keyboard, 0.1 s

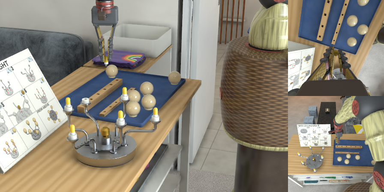R -136 502 1695, 0 100 1, 100 0 -2, 11. Base. Camera 1602, 0 36 93, 100 0 0

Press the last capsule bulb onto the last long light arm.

> a9 r9 s24 q2 x11
